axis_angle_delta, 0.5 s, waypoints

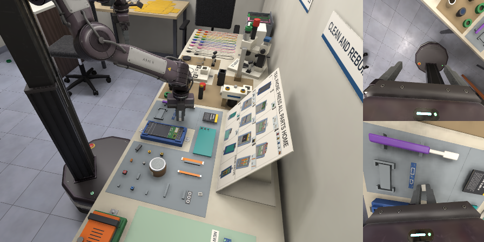R 427 -250 12, 0 0 -100, 96 -27 0, 12. L 268 149 236, 0 0 -100, 0 -100 0, 110. Base. Camera 200 -932 652, 24 70 -68, 95 -31 2

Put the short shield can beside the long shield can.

right position: -0.4 -0.9 1.5; rotation: 0.15 -0.23 -0.96 1.3; gripper: 0.9
left position: 0.0 0.0 0.0
base: 0.0 0.0 0.0
